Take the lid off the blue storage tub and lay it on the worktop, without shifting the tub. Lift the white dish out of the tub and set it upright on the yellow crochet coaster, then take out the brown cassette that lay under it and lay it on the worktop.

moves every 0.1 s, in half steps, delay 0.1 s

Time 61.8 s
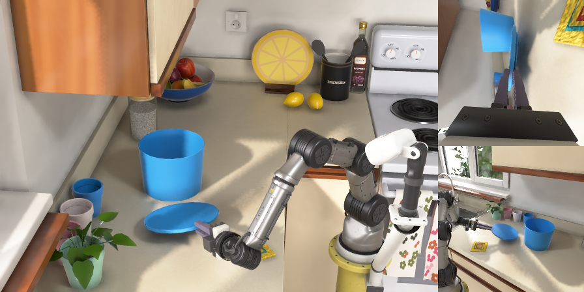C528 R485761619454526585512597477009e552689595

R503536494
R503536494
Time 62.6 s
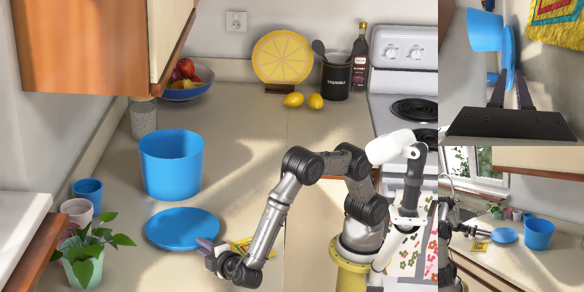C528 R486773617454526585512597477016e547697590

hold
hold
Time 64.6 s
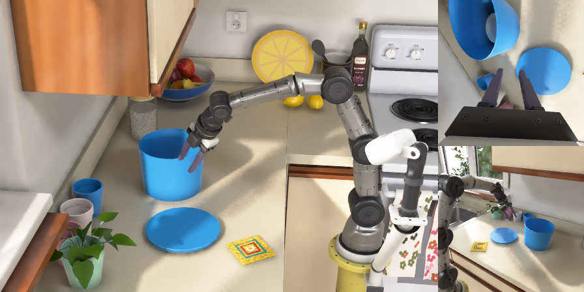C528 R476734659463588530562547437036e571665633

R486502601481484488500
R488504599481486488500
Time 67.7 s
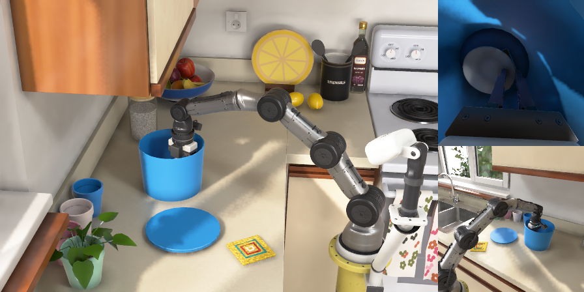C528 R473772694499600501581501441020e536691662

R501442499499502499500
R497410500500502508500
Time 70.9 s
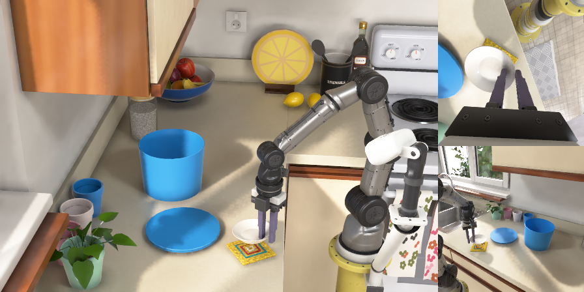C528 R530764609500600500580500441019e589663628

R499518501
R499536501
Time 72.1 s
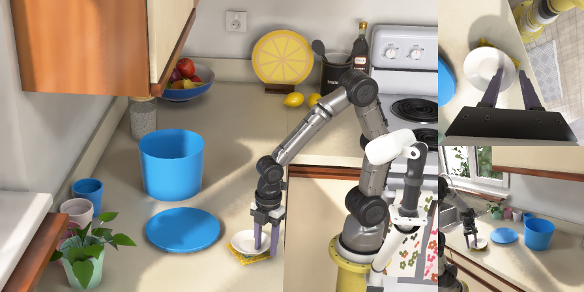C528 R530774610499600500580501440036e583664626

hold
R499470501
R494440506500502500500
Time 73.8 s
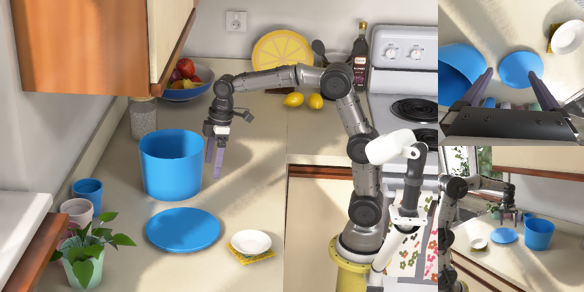C528 R491737661484599497517500401080e568665642

R438486585497534506500
R436492586497534509500
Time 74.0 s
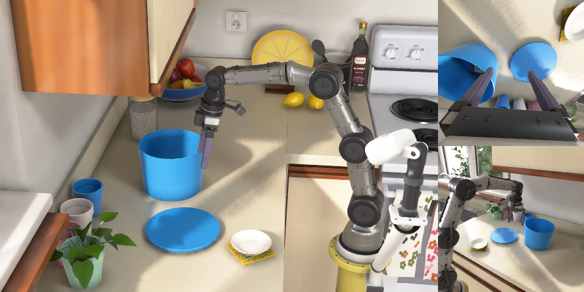C528 R486736668483598498507499400080e565667644

R436498586497534509500
R438500585497534506500
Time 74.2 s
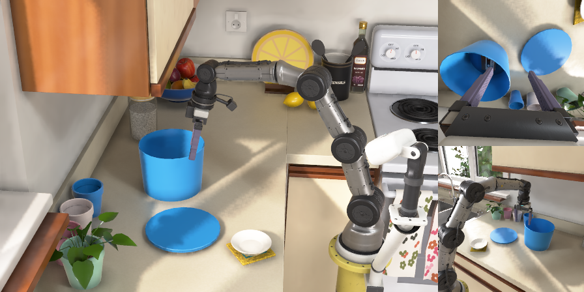C528 R479735678480598499494497400080e558670649

R442502580497530506500
R448502572499526507500
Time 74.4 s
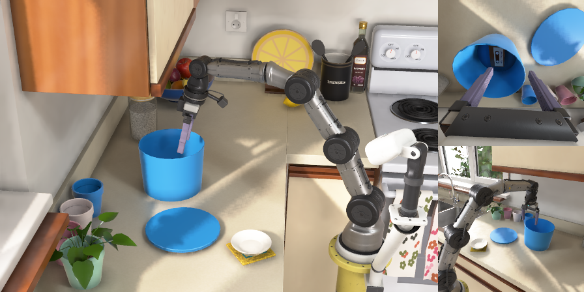C528 R472734687478598500481496402080e551676654

R460502553500520506500
R475502534500514503500
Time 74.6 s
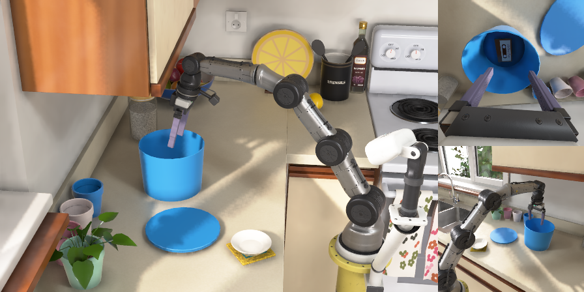C528 R466735695476597501472494404080e545681660

R488500519500508503500
R493500507
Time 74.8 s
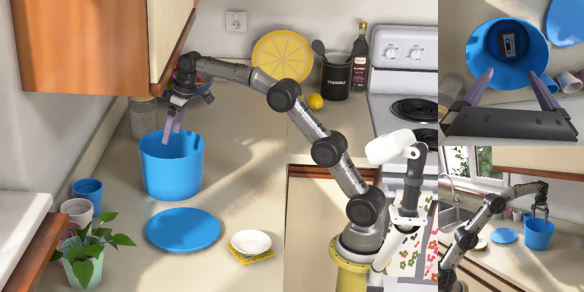C528 R463735699475597503466494406080e542685662

hold
hold
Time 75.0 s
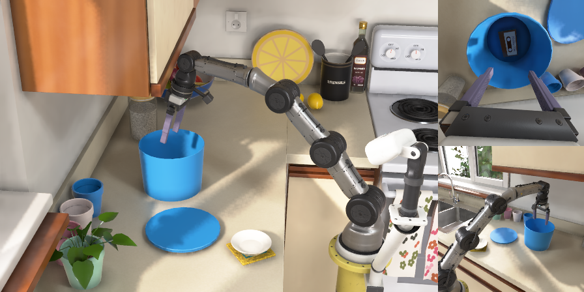C528 R462735700474597503465493407080e542685663

hold
R497532500500494492500
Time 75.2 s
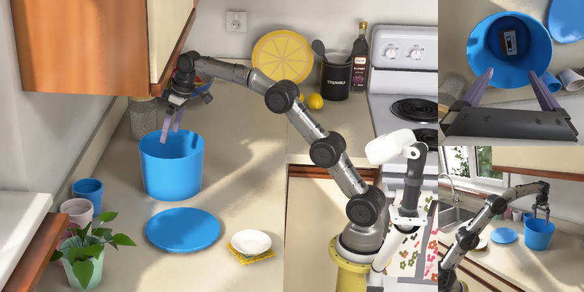C528 R462735700474597503465494406080e541686663

R493566502500486483500
R490592502500480477500
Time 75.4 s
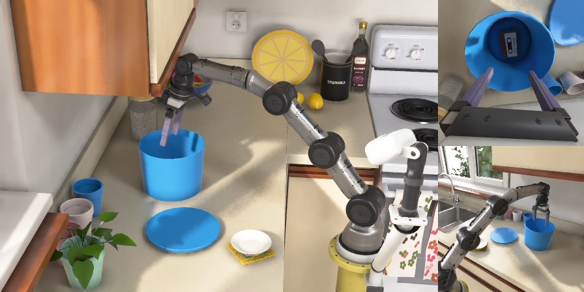C528 R462740700478598502468495405080e540687663

R493602502501478476500
R497610500501478476500
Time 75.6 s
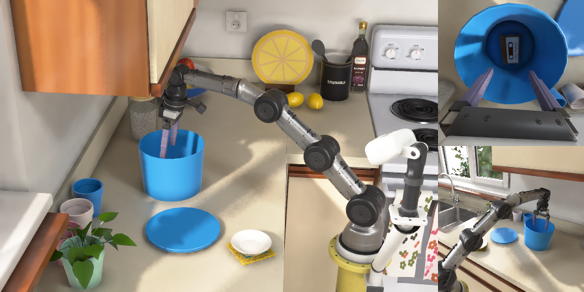C528 R461750700487599501475497403080e535694665

R503604500501480479500
R503586500500488486500
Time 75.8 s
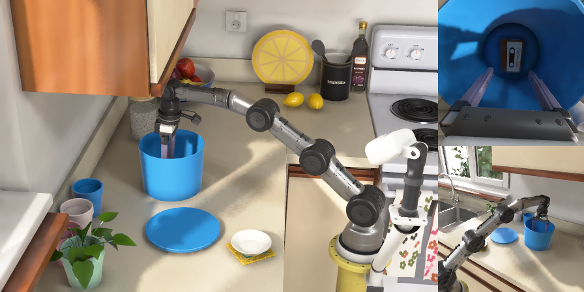C528 R461762700496600500483500401080e529701667

R500568500
R500548500
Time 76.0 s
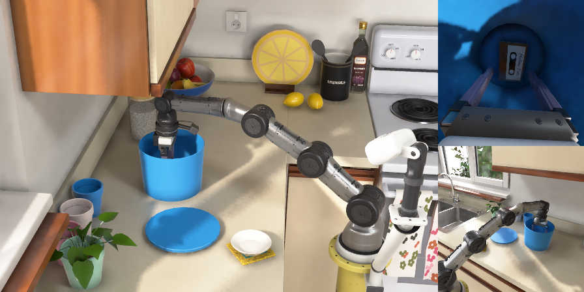C528 R461771700500600500487500401080e526706667

R500528500
R500514500
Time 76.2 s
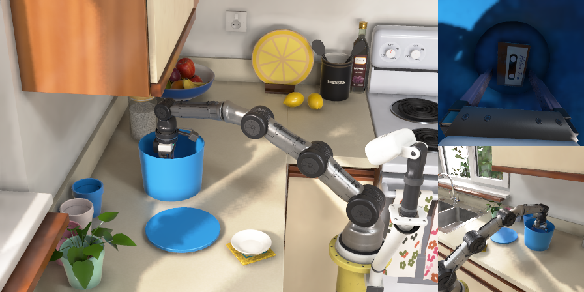C528 R461775700500600500487500401080e526707667

R500506500500498500500
hold
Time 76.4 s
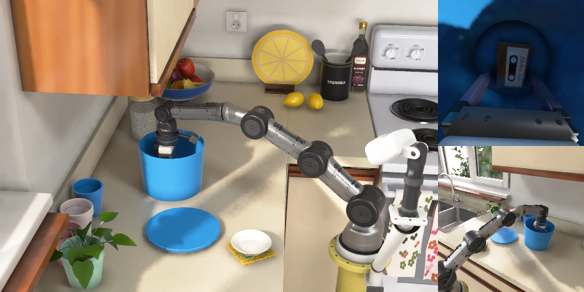C528 R461777700500600500487500401080e526707668

R500498500500500500500
R500498500500500500470
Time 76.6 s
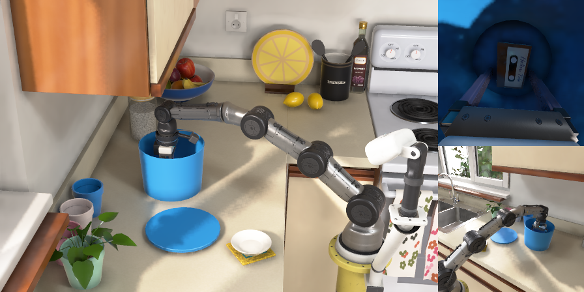C528 R461777700500600500488500401080e526707668

hold
hold
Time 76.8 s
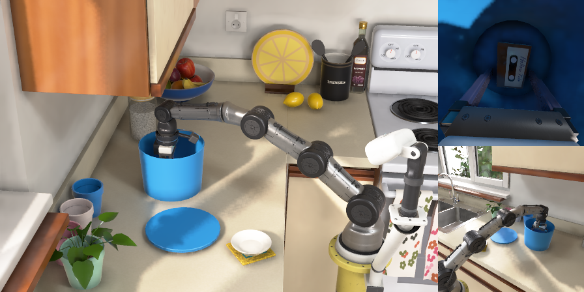C528 R461777700500600500488500401073e526707668

hold
hold
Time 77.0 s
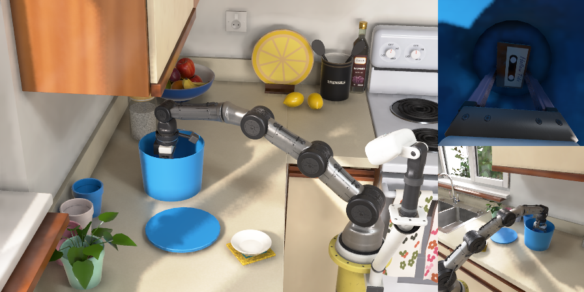C528 R461777700500600500488500401063e526707668

hold
R500470500
R500434500
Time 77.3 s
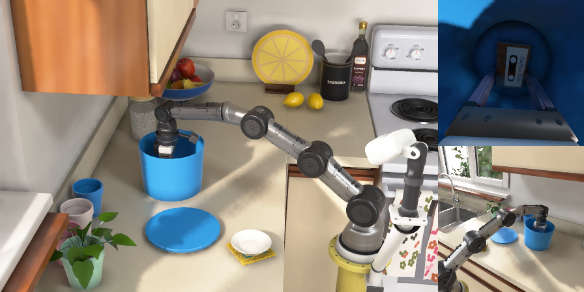C528 R461776700500600500488500401063e526707668

R497408500502500510500
R494402500502500518500
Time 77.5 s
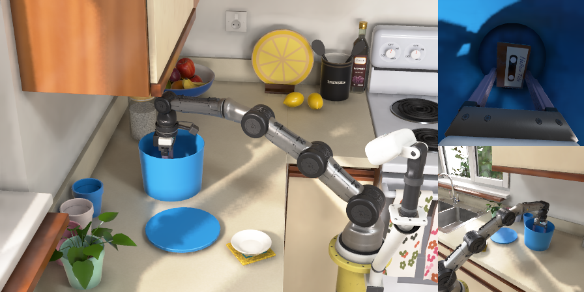C528 R461767700499600500488500401063e526706667

R493396502503500528500
R493400502503502534500
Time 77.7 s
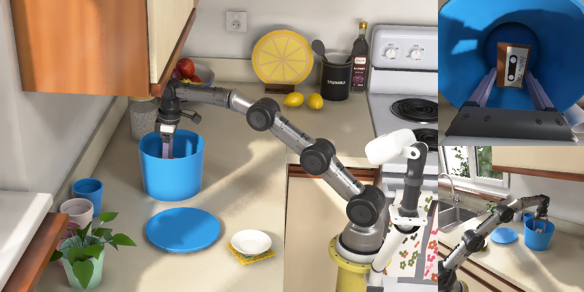C528 R460756700490600501488500401063e530700666

R501398501503500534500
R517404497502500530500
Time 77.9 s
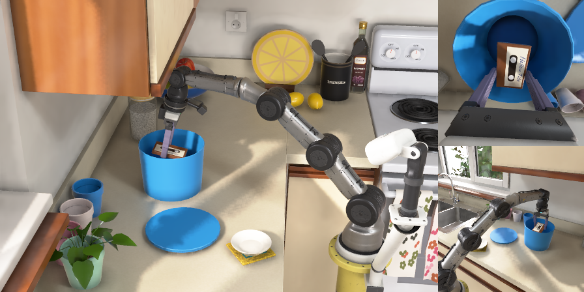C528 R460745701477597503487500401063e536692664

R552434492500500511500
R590470487498500490500
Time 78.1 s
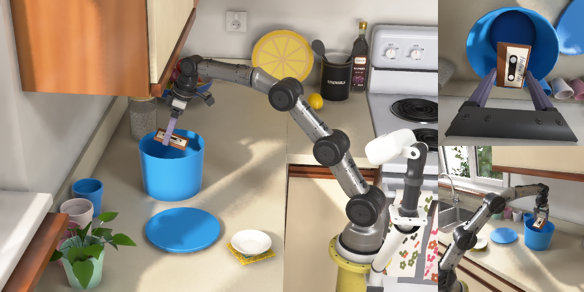C528 R463735700468595504487499401063e544684662

R609490485497500477500
R614494485497500472500
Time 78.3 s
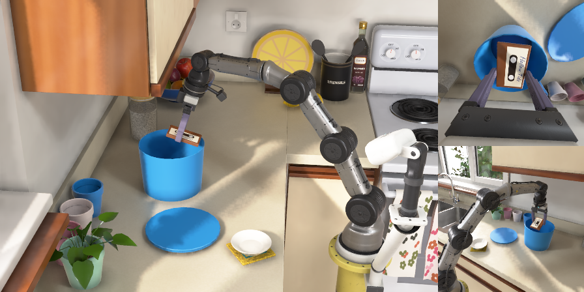C528 R474733699473596503487499401063e551677659

R616504484497500469500
R610512484498500470500
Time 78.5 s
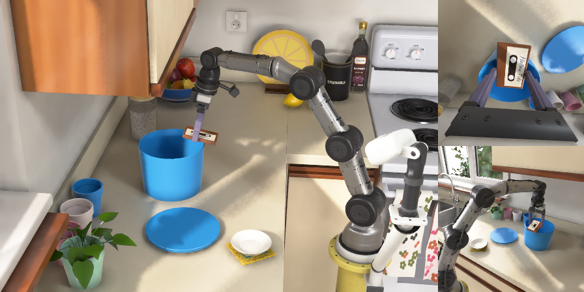C528 R489733696486599501487500401063e560672656

R593540487498500476500
R571572490497500480500
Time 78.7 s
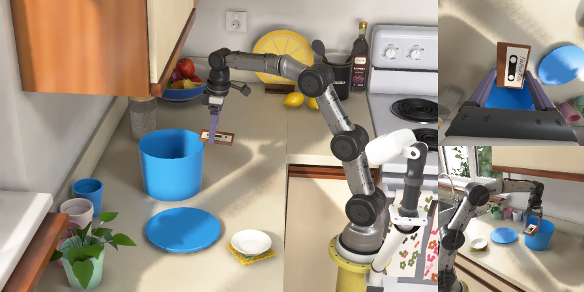C528 R498735695493600501487500401063e562670655

R538594495
R514602500
